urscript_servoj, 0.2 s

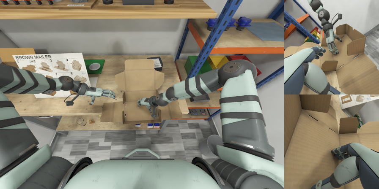R joints 107 19 39 112 9 16 -69, 434 -19 915, 0 -1 -100, 52 86 -1, 81, tips 13 -9 104, 18 88 105, 4 89 105, -10 89 102. L joints 136 31 -12 106 -38 -38 -83, 420 228 1028, -12 -19 -97, -23 96 -16, 81, tips 13 31 89, 18 -110 90, 3 -111 91, -11 -111 87. Torso joints 823. Base. Head 0 56. Camera 123 1 1544, 56 0 -83, 0 -100 0
servoj([1.8686, 0.3314, 0.6740, 1.9573, 0.1543, 0.2792, -1.1974]) # right
rq_move(0) # right
set_thumb([0.013, -0.009, 0.104]) # right
set_index([0.018, 0.088, 0.105]) # right
set_middle([0.004, 0.089, 0.105]) # right
set_ring([-0.010, 0.089, 0.102]) # right
servoj([2.3684, 0.5479, -0.2091, 1.8557, -0.6642, -0.6707, -1.4472]) # left
rq_move(0) # left
set_thumb([0.013, 0.031, 0.089]) # left
set_index([0.018, -0.110, 0.090]) # left
set_middle([0.003, -0.111, 0.091]) # left
set_ring([-0.011, -0.111, 0.087]) # left
set_torso([0.823])
set_base([0.000, 0.000, 0.0000])
set_head([-0.0006, 0.9776])

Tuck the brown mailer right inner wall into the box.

servoj([1.8626, 0.3147, 0.6703, 1.9399, 0.1802, 0.2581, -1.1797]) # right
set_thumb([0.013, -0.009, 0.103]) # right
set_index([0.017, 0.088, 0.105]) # right
set_middle([0.003, 0.083, 0.107]) # right
servoj([2.2874, 0.6661, -0.1034, 1.7944, -0.6891, -0.7008, -1.2498]) # left
set_thumb([0.013, 0.032, 0.088]) # left
set_index([0.018, -0.111, 0.089]) # left
set_ring([-0.010, -0.112, 0.087]) # left
